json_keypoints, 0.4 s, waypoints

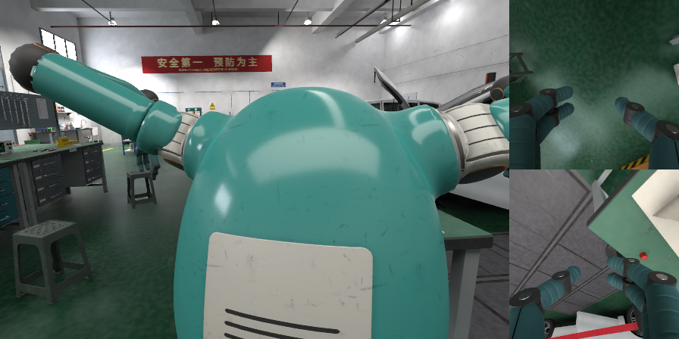R 470 -484 203, 34 -14 -93, 41 91 1, 31, tips 0 -25 146, 12 23 147, -12 23 147. L 308 554 202, 21 24 -95, -47 -83 -31, 50, tips 0 34 145, 12 -33 147, -12 -32 147. Base. Camera -466 -53 378, 94 29 -19, 29 -96 -3
{"right": {"points": [428.4, -466.5, 314.7, 459.1, -507.1, 203.1, 480.2, -460.4, 203.7], "thumb": [0.0, -25.1, 145.9], "index": [11.5, 23.1, 146.7], "middle": [-11.5, 23.4, 147.2]}, "left": {"points": [282.9, 525.5, 315.6, 291.5, 524.8, 190.9, 324.4, 582.6, 212.5], "thumb": [0.0, 34.2, 145.5], "index": [11.5, -33.2, 146.8], "middle": [-11.5, -32.5, 147.1]}, "base": [0.0, 0.0, 0.000]}

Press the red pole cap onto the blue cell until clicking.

{"right": {"points": [428.2, -465.7, 314.9, 459.0, -506.4, 203.3, 480.2, -459.6, 203.9], "index": [11.5, 23.2, 146.7], "middle": [-11.5, 22.9, 147.1]}, "left": {"points": [283.5, 526.1, 315.1, 291.8, 525.5, 190.4, 324.7, 583.2, 211.9], "thumb": [0.0, 34.1, 145.7], "index": [11.5, -32.5, 147.0], "middle": [-11.5, -32.8, 147.1]}, "base": [20.3, -32.1, 0.124]}
